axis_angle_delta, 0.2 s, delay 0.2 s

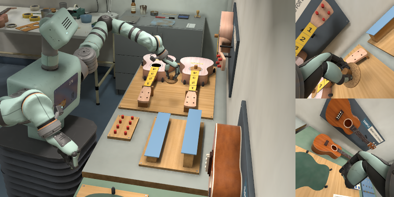R 381 -433 287, 0 1 -100, 97 -25 0, 0, tips 17 37 67, 15 39 104, 5 37 62. L 423 503 155, 0 0 -100, -98 -22 0, 12, tips 12 -26 104, 21 -50 105, 6 -51 105. Base. Camera 819 -1078 934, -28 83 -49, 95 32 2

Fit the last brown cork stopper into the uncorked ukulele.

right position: 0.0 0.0 0.0; thumb: 0.0 0.0 0.0; index: 0.0 0.2 0.1; middle: 0.0 0.0 0.0
left position: -5.1 8.9 -0.2; rotation: 0.03 0.01 1.00 8.8; gripper: 0.0; thumb: 0.2 -1.7 -0.6; index: -0.2 0.9 -0.3; middle: 0.0 0.7 -0.3
base: 0.0 0.0 0.0
